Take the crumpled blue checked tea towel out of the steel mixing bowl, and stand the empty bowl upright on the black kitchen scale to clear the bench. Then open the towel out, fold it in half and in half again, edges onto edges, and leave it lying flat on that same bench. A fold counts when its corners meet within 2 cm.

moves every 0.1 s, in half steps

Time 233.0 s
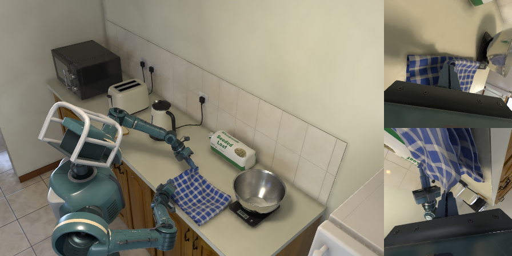C535 R479808576518517597433575499002e480766456 L511809602560577478552441438002e408741619

L497504502
hold
hold
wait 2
R500500500e494520489
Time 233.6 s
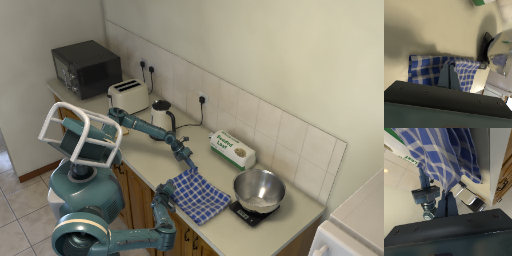C535 R478808576517518597434575498002e479767456 L510810603560577477552441438002e408741619

R497500500e488542479
Re483552478
Re481548479
Re479544483
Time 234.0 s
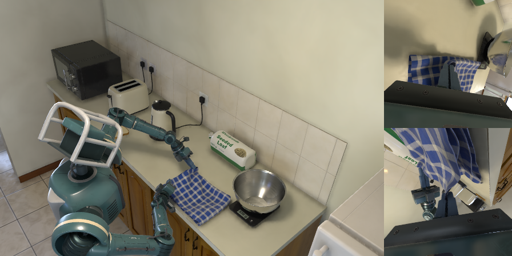C535 R478808576518518597434575498002e476776452 L511810603560577477552441438002e408741619

R498500501e479540486
R497504505500498497500e479534496 L497504502499500498500
R488514514501498494500e476526509 L490512510498500497500
R483522521498498491500e474522518 L485520517495500497500
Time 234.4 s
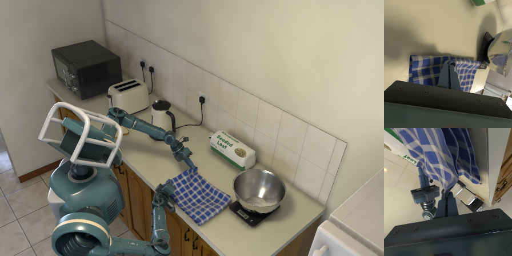C535 R477809577517517597436577498002e472783451 L510811603560576477552440438002e407741619

R482526522498498491500e473520521 L483522521495500497500
R485526520498498491500e473520521 L484522518495502497500
R485524517498498491500e474518518 L486520514496502498500
R485522517498498491500 L487518513496502498500
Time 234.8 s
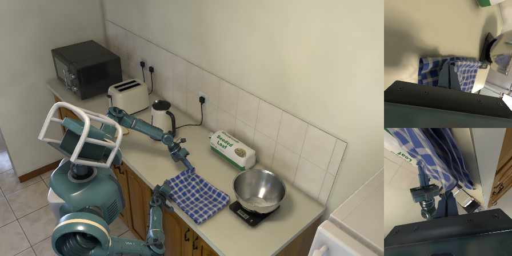C535 R474815582517517597441580496002e466788455 L507815607562574473550437440002e406740619

R487520516498498491500 L487518513494500499500
R486522514498498491500 L487518513494500499500
R486520514498498491500 L489518512496502498500
R487520513499500493500 L489518512496502498500
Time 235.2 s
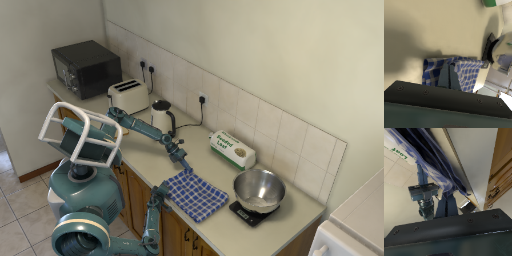C535 R471819585517517597446584494002e460791459 L504819610562573471549435442002e406740619

R490518513499500493500 L490516510496502498500
R492514509 L493510508
hold
hold
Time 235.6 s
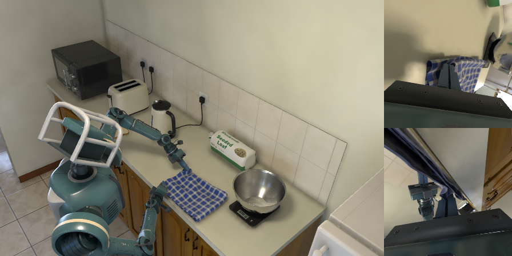C535 R470822587518517597448585494002e455794461 L503822611563571469548433443002e406741619

hold
hold
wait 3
R503484495500500503500 L503484495501498502500
R507468489501500504500 L508468491504498502500
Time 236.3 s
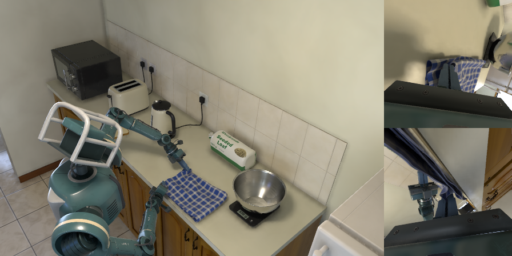C535 R470821586518517597447585494002e457793460 L503821611562572469548434443002e406740619

R510456484501500507500 L511456488507498502500
R510454484500502510500 L510454487508500504500
R507454487502502512500 L511452491508498504500
R504458489502502512500 L508454494508498504500
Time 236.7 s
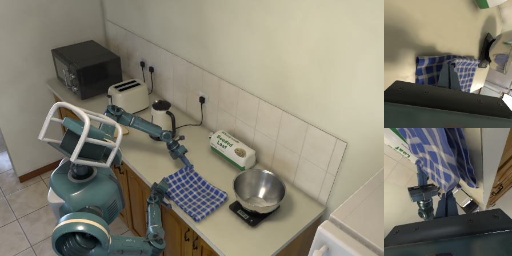C535 R471811583517518597442581496002e468784457 L505811609561575474550438439002e404737619

R502460493502502512500 L503458498507498505500
R500462497503502510500 L500462500
R502468499502502509500 L498468504501500502500
R502472499501502507500 L497474505
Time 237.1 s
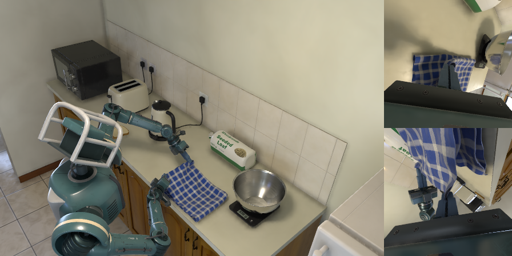C535 R472804582517517597436577498002e473778456 L505803609559577478552442438002e402734619

R500484500 L498484504501500502500
hold
hold
hold
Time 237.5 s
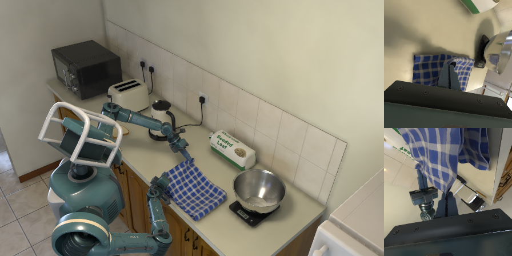C535 R472802582517518597435576498002e474776457 L505801609559578478553443438002e401733619

hold
hold
hold
R494514505500498497500 L497514505499500498500
R489530509499498496500 L493530511
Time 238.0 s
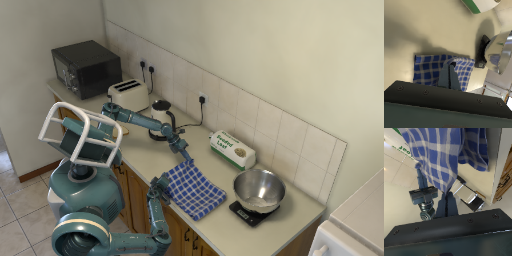C535 R471803583517517597436576498002e473777457 L504803610559578478553442438002e402734619

R487542513499496493500 L490540513496500495500
R487544513498494491500 L492542512495500497500
R490542510498492488500 L492540512495502497500
R492536509500492490500 L493536508493502498500
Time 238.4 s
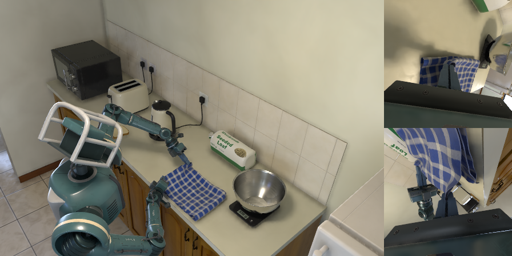C535 R469812585514517597441581495002e467784459 L502811612561575474551439439002e403735619

R491534507498492491500 L493534508492500496500
R491530507498494491500 L495532507495500497500
R491528507499494493500 L495530507495502497500
R492526506499494493500 L495528507
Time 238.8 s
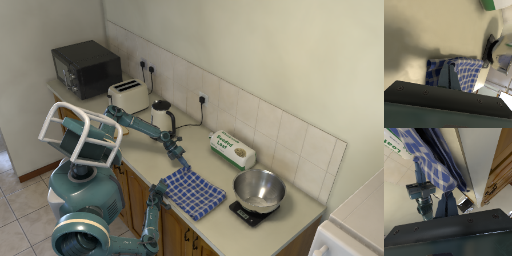C535 R468819587511517598446584492002e460790460 L501818613562573470549435442002e404738619

R494524505498494494500 L495524507496500498500
R495518504499496496500 L497520505496500498500
R497510502 L498512504
R498504501
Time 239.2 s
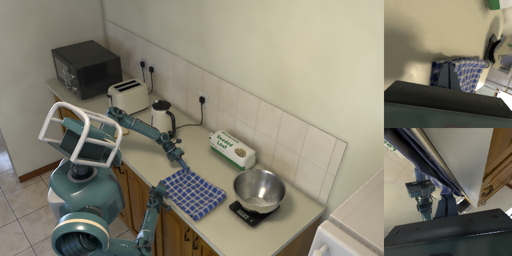C535 R467822588510517598448585490002e453795461 L501821614562572469548433443002e405740619

hold
hold
hold
R500498500500498500517 L501498502499500498513
R502496499
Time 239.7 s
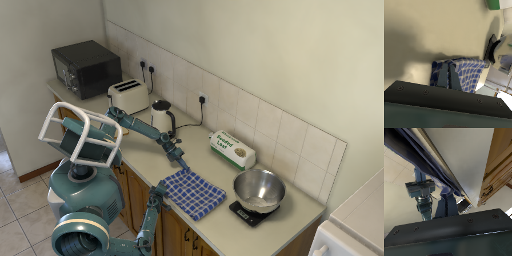C535 R467822588509517598448585490007e453795461 L501821614563571469548433443009e405740619

R503496498 L498498501
R502496499 L497496500497500500500
R501494502
R500494500 L497498502499500498500
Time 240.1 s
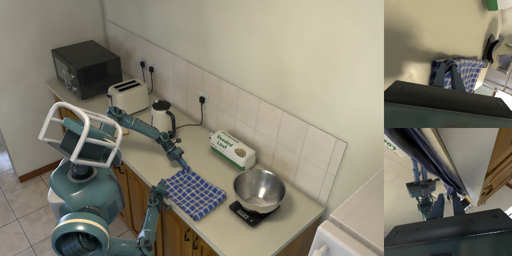C535 R467821588509517598448585490019e455794461 L500821614563570468547432444015e405740619

R492496493 L493498508499500498500
R486500486 L488496514498500497500
R482500481 L485494520496500498500
R480502478 L482494522496500498500
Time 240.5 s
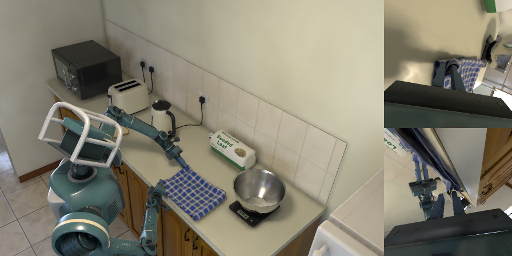C535 R465820585509517598448585490019e459793458 L498820617564569466546430445015e404738619

R477500477 L480492523
R476500473 L479492525499500498500
R475498471e512498486 L474488526500502503500e483492498
R474500467e514500473 L471486528502504506500
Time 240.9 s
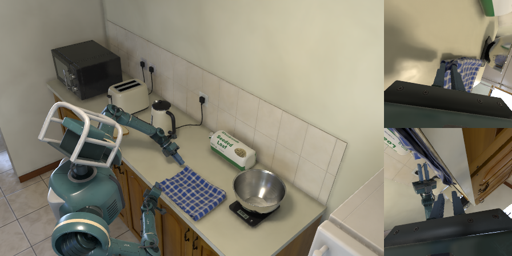C535 R460820580509517598448585490019e463791454 L494818622564568465546430446015e402736619

R474500470e511502476 L471484528503504508500
R479502473e511502478 L470490524503502508500
R489498486e504502489 L484494515
Re502502496 L494498505501500502500
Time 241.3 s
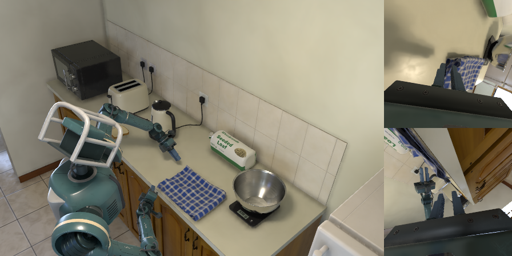C535 R455820575509517598448585490019e465792449 L489816627561572466548433444015e399735619

R498500501
hold
hold
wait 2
R501500502
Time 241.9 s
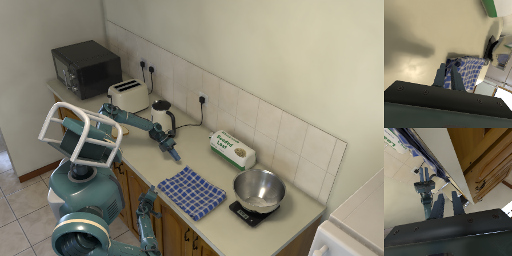C535 R455820575509517598448585490019e465792450 L488815627561572466548433443015e398735619

hold
hold
hold
R501496482500502500540 L506494495505502506529
